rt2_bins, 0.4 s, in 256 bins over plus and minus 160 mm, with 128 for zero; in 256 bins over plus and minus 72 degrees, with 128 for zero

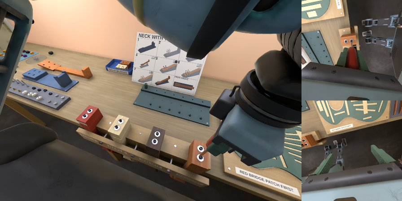R 291 -365 302, 0 0 -100, 0 -100 0, 110. L 316 -72 222, 0 1 -100, -93 37 0, 26. Base. Head 20 48. Camera 189 27 446, 63 23 -74, 34 -94 0

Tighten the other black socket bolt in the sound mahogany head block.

0 128 128 128 128 128 128 0 130 127 124 128 128 128 255 128 128 128 128 128
